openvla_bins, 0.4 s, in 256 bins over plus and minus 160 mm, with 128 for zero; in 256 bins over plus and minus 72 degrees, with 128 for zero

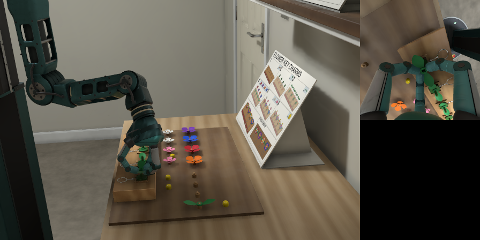R -97 144 1124, -6 95 30, -62 -27 74, 8, tips 0 -8 136, 19 11 137, -6 4 137. Base. Camera 592, -5 -93 -36

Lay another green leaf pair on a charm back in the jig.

128 134 130 128 128 128 0 128 128 128 128 128 128 128 128 128 128 128 128
